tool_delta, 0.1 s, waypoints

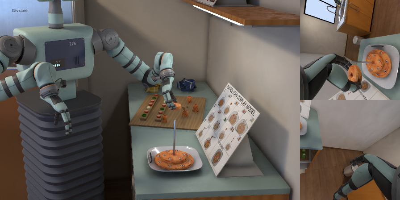R -303 502 1199, 0 100 0, 64 0 -77, 81, tips 13 -10 103, 18 89 104, 3 90 105. L 103 518 1486, 45 88 -13, 27 0 96, 47, tips 13 -9 104, 18 -69 105, 3 -69 105. Base. Camera 752, 0 32 95, 100 0 0

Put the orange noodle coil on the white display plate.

R500499499500500500500t500500500i500500500 L488456509499500497486t501486498i500510499m500506499 B500500500
